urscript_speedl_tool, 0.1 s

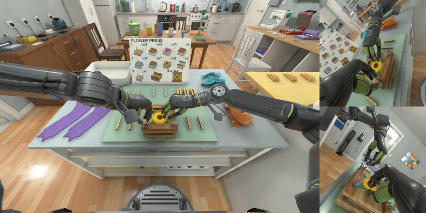R 36 378 308, -50 87 1, -87 -50 1, 12, tips 15 33 124, 24 61 125, 6 60 126, -10 40 66, -21 39 60. L -64 341 258, 0 100 0, -68 0 -74, 13, tips 15 -33 125, 24 -60 125, 6 -61 126, -10 -41 66, -22 -39 59. Base. Head 0 46. Camera 1259, 0 72 70, 100 0 0

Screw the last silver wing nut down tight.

speedl(in_tool([0.000, 0.000, 0.000, 0.00, 0.00, 0.00]), a=5) # right
rq_move(204) # right
set_thumb([0.000, 0.000, 0.000]) # right
set_index([0.000, 0.000, 0.000]) # right
set_middle([0.000, 0.000, 0.000]) # right
set_ring([0.000, 0.000, 0.000]) # right
set_little([0.000, 0.000, 0.000]) # right
speedl(in_tool([0.001, 0.011, 0.002, -0.01, 0.01, -1.72]), a=5) # left
rq_move(223) # left
set_thumb([0.000, 0.000, 0.000]) # left
set_index([0.000, 0.000, 0.000]) # left
set_middle([0.000, 0.000, 0.000]) # left
set_ring([0.000, 0.000, 0.000]) # left
set_little([0.000, 0.000, 0.000]) # left
set_base([0.000, 0.000, 0.00])
set_head([0.00, 0.00])
